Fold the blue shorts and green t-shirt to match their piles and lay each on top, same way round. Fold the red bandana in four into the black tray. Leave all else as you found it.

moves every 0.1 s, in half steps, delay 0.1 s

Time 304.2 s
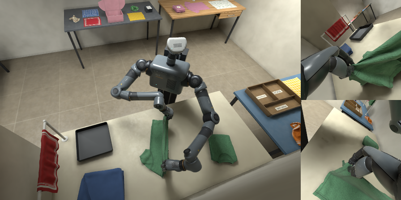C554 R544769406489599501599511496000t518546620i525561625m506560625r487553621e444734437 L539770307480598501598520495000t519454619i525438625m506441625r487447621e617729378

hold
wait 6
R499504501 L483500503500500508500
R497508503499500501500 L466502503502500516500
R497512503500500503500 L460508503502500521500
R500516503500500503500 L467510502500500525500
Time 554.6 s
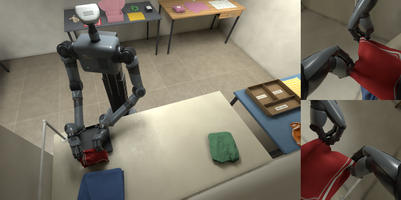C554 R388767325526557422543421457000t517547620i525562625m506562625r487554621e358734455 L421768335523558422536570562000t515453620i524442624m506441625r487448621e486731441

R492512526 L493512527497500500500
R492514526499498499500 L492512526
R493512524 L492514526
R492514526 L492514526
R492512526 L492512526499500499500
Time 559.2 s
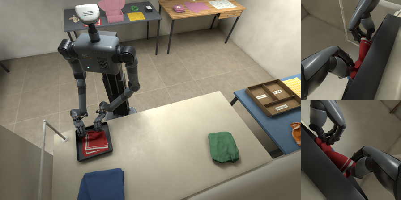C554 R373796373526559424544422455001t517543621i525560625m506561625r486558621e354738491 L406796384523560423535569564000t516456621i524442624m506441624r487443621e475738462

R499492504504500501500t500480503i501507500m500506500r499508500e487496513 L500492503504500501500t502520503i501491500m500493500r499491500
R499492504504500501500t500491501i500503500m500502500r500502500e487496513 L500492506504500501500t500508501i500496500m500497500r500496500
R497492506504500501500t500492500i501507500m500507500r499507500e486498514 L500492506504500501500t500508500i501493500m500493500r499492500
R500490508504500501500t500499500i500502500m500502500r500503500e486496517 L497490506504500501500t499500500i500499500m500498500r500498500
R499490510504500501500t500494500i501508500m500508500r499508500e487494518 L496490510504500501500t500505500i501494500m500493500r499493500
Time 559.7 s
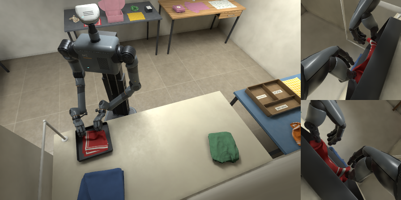C554 R372793374525563426545425451024t517526623i525567624m506567624r486567621e350738495 L405794385522563426534567567023t517473624i525434625m506434625r486434621e477738464

R496488513504500501500t500498500i500503500m500503500r500503500 L496488513504500501500t500502500i500498500m500498500r500498500
R496486516503500500500t500493500i501508500m500508500r499507500 L496486516504500501500t500507500i501492500m500493500r499493500
R493484518504500501500t500498500i500502500m500502500r500502500 L496484518504500501500t500502500i500498500m500499500r500498500
R493480521507500501500t500493500i501506500m500506500r499506500 L494480520504500501500t500507500i501493500m500493500r499493500
R493478524509500503500 L493476521507500501500t500506500
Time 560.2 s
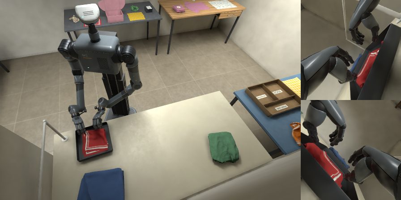C554 R371789379524567429546428447036t517520623i526573624m506574624r485574621e346735501 L404790390521567429533564569033t517478624i526428625m506428625r485428621e479738468

R493474524509500503500t500496500 L492472526511500503500i500495500m500495500
R492470526513500504500 L492468526513500504500r500498500
R490462527517500506500 L492462526516500507500m500499500
R492456526520500506500 L493456524518500507500e511496528
R493454524520500506500 L494454523520500506500
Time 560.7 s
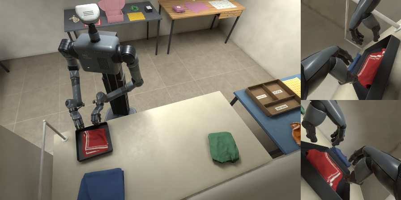C554 R368780386520577440548439438044t517517623i526577624m506577624r485577621e332729510 L401781397517577439530555578044t517483624i526423625m506423625r485423621e482737476

R494456520520498506500 L494456517520500506500
R496464513516498504500 L496462513516500504500
R497476509510500504500 L497474509511500503500
R499488504506500503500 L500486503
hold
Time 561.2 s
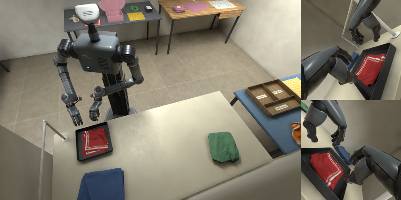C554 R367772390517585450551449431044t517517623i526577624m506577624r485577621e314719508 L400773401514585449529545584044t517483624i526423625m506423625r485423621e482737481

R501500501
hold
hold
hold
R500498500t500495500i500505500m500505500r500505500 L501498501501500501500t500505500i500495500m500495500r499494500
R499496501503500500500t500489500i501511500m500511500r499511500 L503496503503500503500t500511500i501489500m500489500r499489500
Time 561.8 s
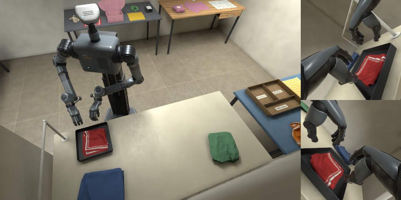C554 R367772390517585450551449431044t517517623i526577624m506577624r485577621e313718507 L400772401514585449528545584044t517483624i526423625m506423625r485423621e482737482

R499492501504500501500t500484500i501516500m500516500r499516500 L504492504504500501500t500516500i501484500m500484500r499484500
R497490500506500503500t500482500i501516500m500518500r499516500 L504490504506500500500t500518500i502482500m500482500r498483500
R497488500507500501500t500482499i502517500m500518500r498517500 L506490503507500501500t500518499i501486500m500482500r498482500
R496490501507500501500t500485498i501514499m500515500r499514500 L504490501506500503500t500515498i501490500m500485500r499489500
R496490501506500503500i501508499r499510500 L504490504506500503500i501493499r499493500
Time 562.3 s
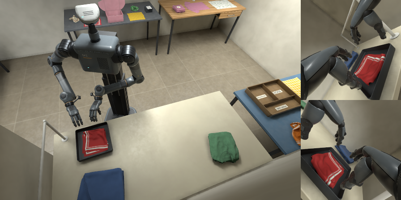C554 R366769390516588455552453428096t517491623i529603624m506603625r482603621e305712502 L401770402512588454527541587095t517509623i529399625m506397625r482397621e483736484

R497490503506500503500i500503499 L506490506507500501500i501495499r500496500
R499490501507500501500 L506488503507500501500
R499490501507500501500 L506488503506500503500
R497490500506500503500 L504490504506500503500
R496490501506500503500 L504490504504500501500
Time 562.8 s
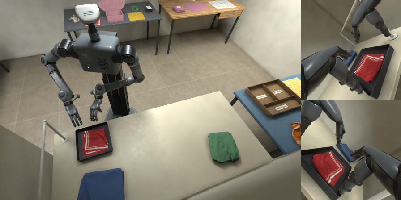C554 R366767391514591460553459425096t517487622i529606624m506607625r482607621e298705496 L403767403510591460527536589096t517513622i529395624m506393625r482393621e484735486

R497490503506500503500 L506490503506500500500
R497490503507500501500 L506490503507500501500
R499492501 L504492501
R497496500504500501500 L504496501501500501500
L501498501501500501500
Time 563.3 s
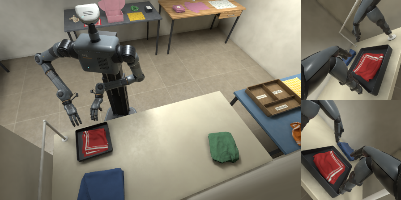C554 R365765392513593465553464424096t517487622i529606624m506607625r482607621e293699492 L404765404509593464527533591096t517513622i529395624m506393625r482393621e484735487

R500498500
hold
hold
hold
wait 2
B498500500
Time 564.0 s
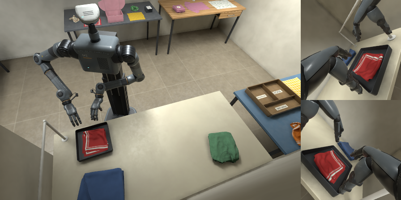C554 R365764392513593465553464423096t517487622i529606624m506607625r482607621e293698491 L404765404509593464526533591096t517513622i529395624m506393625r482393621e484735487

B489500500
B474500500
B460500500
R501494513497500500500 B451500500
B447500499
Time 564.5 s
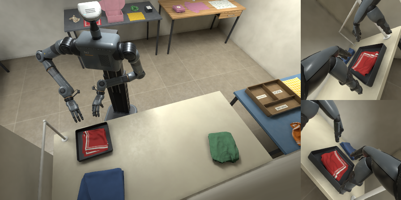C554 R367765407513593465553464423096t517487622i529606624m506607625r482607621e295698507 L406765420509593464526532591096t517513622i529395624m506393625r482393621e485735503

R500498503 B449500499
B456500500
B468500500
B483500500
hold
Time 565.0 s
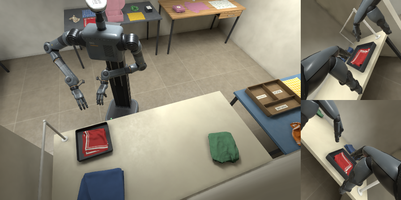C554 R369764429513592464553463424096t517487622i529606624m506607625r482607621e297699528 L408765442509593463527533591096t517513622i529395624m506393625r482393621e488735524

hold
hold
hold
hold
hold
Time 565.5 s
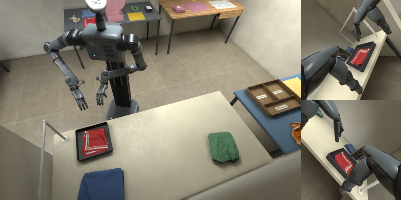C554 R369764428513593465553464424096t517487622i529606624m506607625r482607621e297699528 L408765441509593464526533591096t517513622i529395624m506393625r482393621e488735524

hold
hold
hold
hold
hold
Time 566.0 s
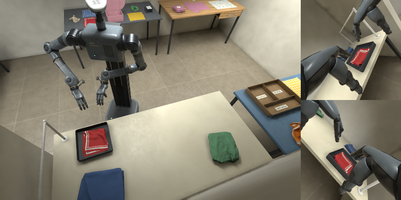C554 R369764428513593465553464424096t517487622i529606624m506607625r482607621e297699528 L408765440509593464526533591096t517513622i529395624m506393625r482393621e488735524

hold
hold
hold
hold
hold
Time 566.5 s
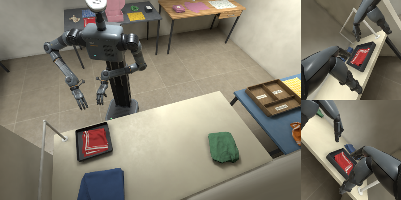C554 R369764428513593465553464424096t517487622i529606624m506607625r482607621e297699528 L408765440509593464526533591096t517513622i529395624m506393625r482393621e488735524

hold
hold
hold
hold
hold
